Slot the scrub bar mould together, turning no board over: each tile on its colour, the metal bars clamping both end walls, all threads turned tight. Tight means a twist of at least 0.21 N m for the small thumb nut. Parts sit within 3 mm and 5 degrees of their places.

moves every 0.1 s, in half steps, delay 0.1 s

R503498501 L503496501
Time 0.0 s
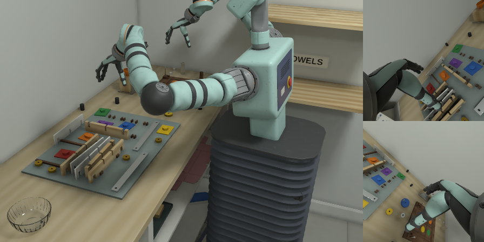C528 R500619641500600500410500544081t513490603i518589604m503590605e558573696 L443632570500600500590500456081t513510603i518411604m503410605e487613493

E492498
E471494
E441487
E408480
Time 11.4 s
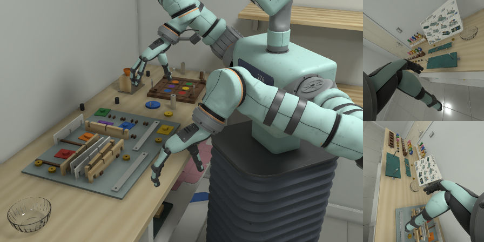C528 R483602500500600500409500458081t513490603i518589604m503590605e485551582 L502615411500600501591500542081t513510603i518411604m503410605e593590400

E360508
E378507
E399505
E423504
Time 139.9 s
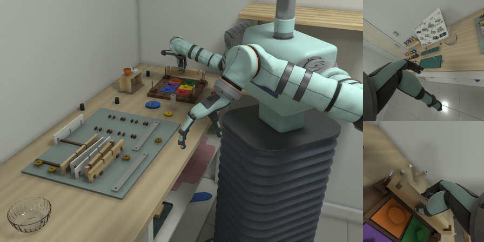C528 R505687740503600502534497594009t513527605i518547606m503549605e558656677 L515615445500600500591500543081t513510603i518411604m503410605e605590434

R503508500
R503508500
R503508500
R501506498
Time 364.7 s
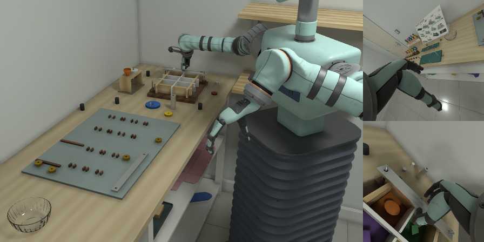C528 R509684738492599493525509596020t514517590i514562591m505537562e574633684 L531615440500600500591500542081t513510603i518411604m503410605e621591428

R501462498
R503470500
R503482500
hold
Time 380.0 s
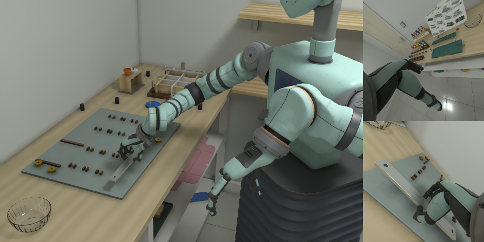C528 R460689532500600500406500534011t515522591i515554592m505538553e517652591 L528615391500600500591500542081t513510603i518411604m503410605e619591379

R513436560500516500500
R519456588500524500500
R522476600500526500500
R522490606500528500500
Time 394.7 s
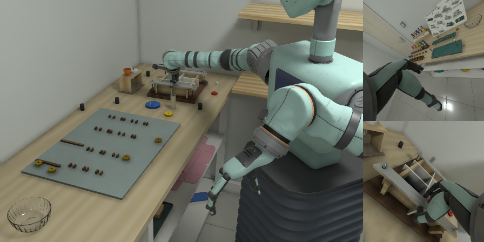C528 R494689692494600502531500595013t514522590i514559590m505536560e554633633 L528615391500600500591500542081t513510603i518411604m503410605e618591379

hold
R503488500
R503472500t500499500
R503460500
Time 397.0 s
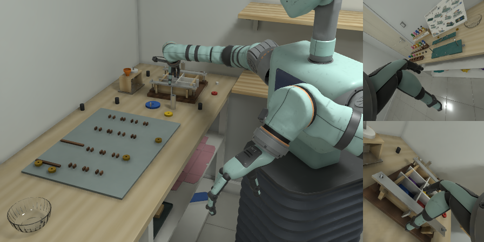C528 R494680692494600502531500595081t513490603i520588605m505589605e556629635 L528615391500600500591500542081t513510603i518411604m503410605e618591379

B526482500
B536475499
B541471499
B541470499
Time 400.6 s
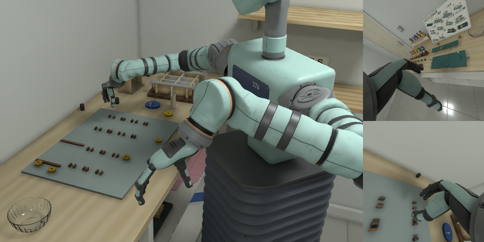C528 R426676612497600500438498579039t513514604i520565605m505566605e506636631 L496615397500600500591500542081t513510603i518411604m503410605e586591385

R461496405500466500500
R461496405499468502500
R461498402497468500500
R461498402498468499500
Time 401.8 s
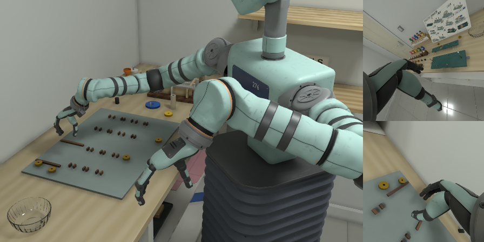C528 R399677548499600500401499516039t513514604i520565605m505566605e476642593 L496615397500600500591500542081t513510603i518411604m503410605e586591385

R464518414500470500500
R469532426499474502500
R482538455499484502500
R494536485
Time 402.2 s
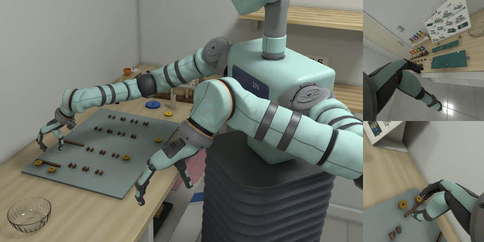C528 R392682530500600500400500495039t513514604i520565605m505566605e472642580 L496615397500600500591500542081t513510603i518411604m503410605e586590385

R501522498
R502506501
hold
hold
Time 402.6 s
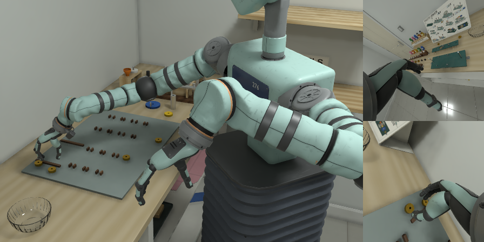C528 R391686529500600500400500494039t513514604i520565605m505566605e472643579 L496615397500600500591500542081t513510603i518411604m503410605e586590385

hold
hold
hold
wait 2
R502498504
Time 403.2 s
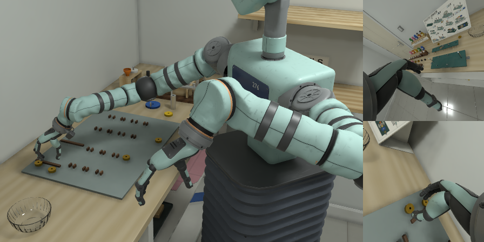C528 R391686529500600500400500494039t513514604i520565605m505566605e472643579 L496615397500600500591500542081t513510603i518411604m503410605e586590385

hold
hold
hold
R500514503
R499534504498498499500
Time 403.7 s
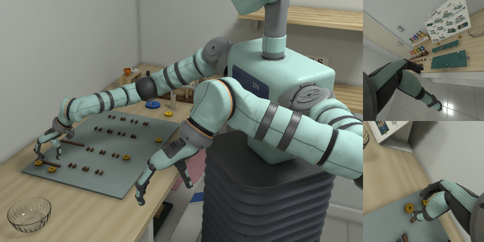C528 R391687530500600500400500495039t513514604i520565605m505566605e473643579 L496615397500600500591500542081t513510603i518411604m503410605e586590385

R502542504
R502542504500500500500
R502534501
R503522500
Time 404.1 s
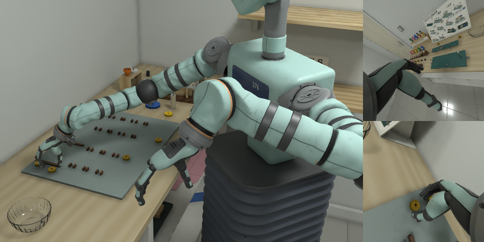C528 R391697530500600500400500494039t513514604i520565605m505566605e474646576 L496615397500600500591500542081t513510603i518411604m503410605e586591385

R502508501
hold
hold
Rt500503500i500497500m500497500
Rt500505500i500495500m500495500
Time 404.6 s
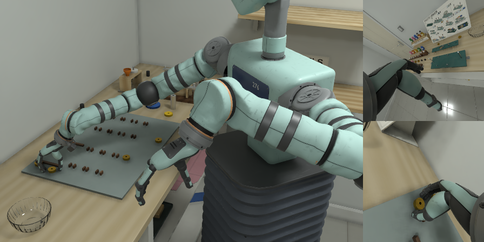C528 R391699530500600500400500494039t513514604i520565605m505565605e474646576 L496615397500600500591500542081t513510603i518411604m503410605e586590385

Ri500495500
Rt500504500i500495500m500495500
Rt500504500i500495500m500495500
Rt500504500i500495500m500495500
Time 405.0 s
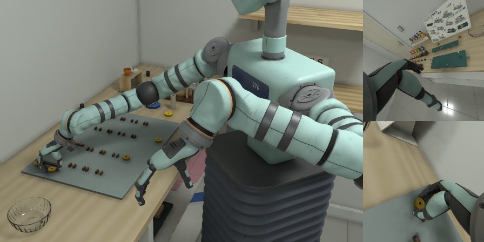C528 R391699530500600500400500494027t513519605i520558605m505559605e474646576 L496615397500600500591500542081t513510603i518411604m503410605e586590385

Rt500504500i500495500m500495500
Rt500504500i500495500m500495500
Rt500499500i499500500m500495500
Ri500501500m500495500
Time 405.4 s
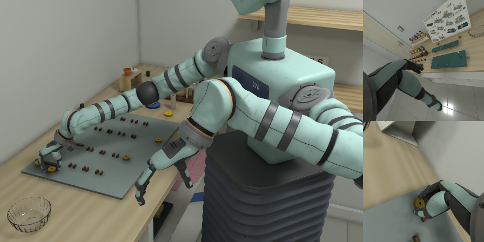C528 R391699530500600500400500494022t513520605i520555606m505554605e474646576 L496615397500600500591500542081t513510603i518411604m503410605e586590385

Rt501507498i499495499m500498499
Rt501519495i499490497m500495497
Rt501519495
Rt502520494i499490497m500494497
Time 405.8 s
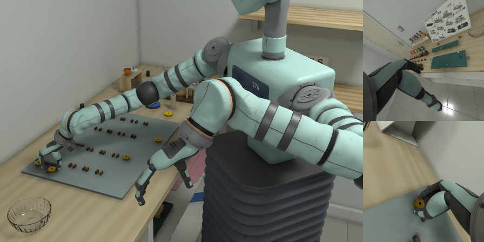C528 R391699530500600500400500494019t512522604i520554605m505553605e474646576 L496615397500600500591500542081t513510603i518411604m503410605e586591385

Rt503520494i499489497m500493497
Ri498489497m500492497
Rt503520493i498488496
R503494503t503521493
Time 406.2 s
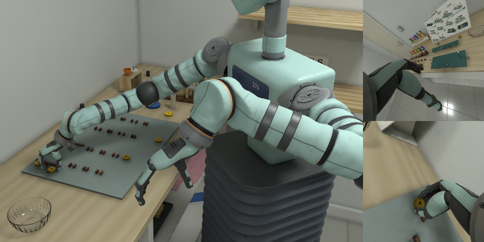C528 R391699530500600500400500494018t512523604i520555606m506553605e474646576 L496615397500600500591500542081t513510603i518411604m503410605e586590385

R503480503m499491496
R503462503t503522493i498487496
R507438508
R515420517t504523492e494478536
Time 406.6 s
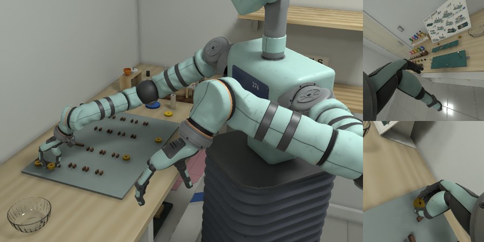C528 R391691531500600500400500494018t512523604i521555606m505552605e473645579 L496615397500600500591500542081t513510603i518411604m503410605e586590385

R533422539t504524491i497486495m500490496
R550436559t504526490i496485494m500489495
R562460573
R567482582
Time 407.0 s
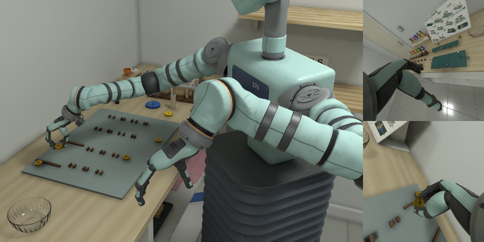C528 R401678542499600500400499494018t513523604i520555605m506552605e478642596 L496615397500600500591500542081t513510603i518411604m503410605e586590385

R569492584
R570498585
R570500585
R572498583
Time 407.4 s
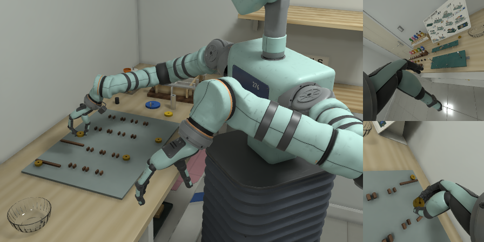C528 R416678560499600499400499494018t513523604i519555605m506552604e490640617 L496615397500600500591500542081t513510603i518411604m503410605e586591385

R570498585
R570498585
R572498583
R572498583
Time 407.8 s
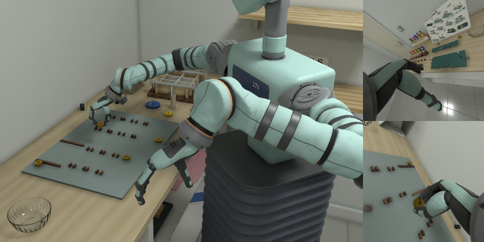C528 R429677576500600499400500494018t513523604i519555605m506552604e503632630 L496615397500600500591500542081t513510603i518411604m503410605e586591385

R572498583
R570498582
R570500582e600478532
R570500585e605488523
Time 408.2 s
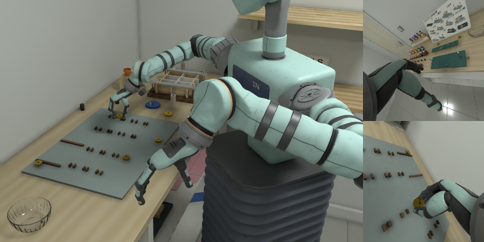C528 R446678596500600499400500494018t513523604i519555605m506552604e528621644 L496615397500600500591500542081t513510603i518411604m503410605e586591385

R572498586e608488515
R570498585e607490507
R570496585e607508494
R570498585e609534480
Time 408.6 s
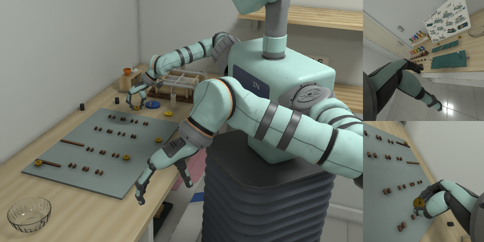C528 R462678615500600499400500494018t513523604i519555605m506552604e552620645 L496615397500600500591500542081t513510603i518411604m503410605e586591385

R570498585e600546468
R572498583e592550459
R572498583e578550455
R570498582e560554451
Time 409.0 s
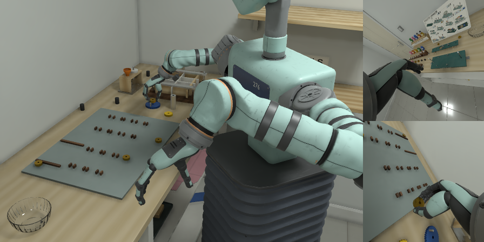C528 R477677634500600499400500494018t513523604i519555605m506552604e573631636 L496615397500600500591500542081t513510603i518411604m503410605e586591385

R568498581e548548454
R567498582e534538461
R569500584e524526470
R570500582e521504484
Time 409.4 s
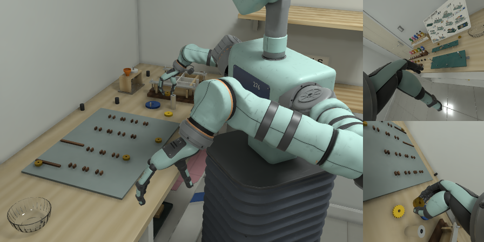C528 R492677652500600499400500493018t513523604i519555605m506552604e582639627 L496615397500600500591500542081t513510603i518411604m503410605e586591385

R569498584e512504489
R569498584t502526490i499485495m499490496e503508493
R568500581e499500502
R565498578e499490507
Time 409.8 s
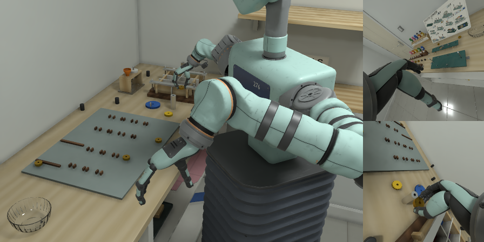C528 R508678670500600499400500493018t513523604i521555605m505552605e584640626 L496615397500600500591500542081t513510603i518411604m503410605e586591385

R559496570e496486512
R549498560e490486515
R533500542e488494511
R520500523e492498507
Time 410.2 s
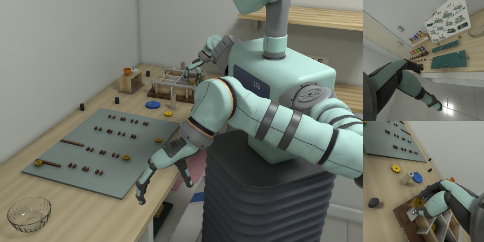C528 R518678683500600499400499494018t512523604i521554605m505552605e582638628 L496614397500600500591500542081t513510603i518411604m503410605e586591385

R510500510
hold
hold
hold
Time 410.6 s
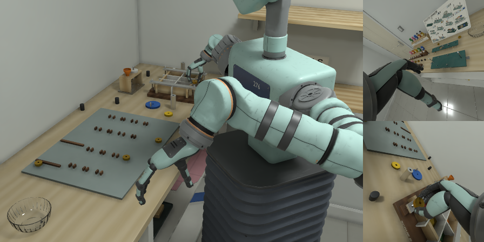C528 R520678685500600500400500494018t512523604i521554605m505552605e582637628 L496615397500600500591500542081t513510603i518411604m503410605e586591385

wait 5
R498498499t505526490
hold
hold
hold
